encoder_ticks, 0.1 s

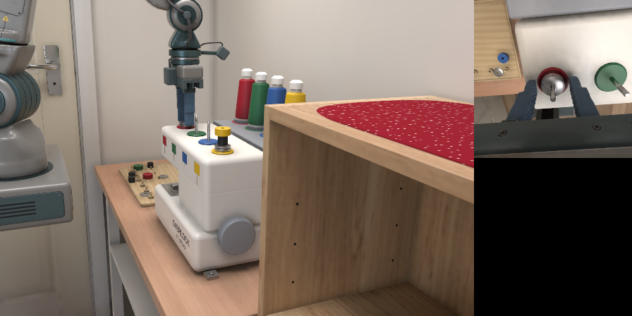R joints 27 8 16 123 -3 49 -10, 429 -81 946, 0 0 -100, 1 -100 0, 41. Torso joints 449. Camera 114 -1116 1160, 38 88 -27, 92 -39 2
2353,2140,2225,3451,2015,2604,1935,41,449

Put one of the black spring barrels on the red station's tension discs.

2354,2131,2226,3445,2019,2618,1932,41,449
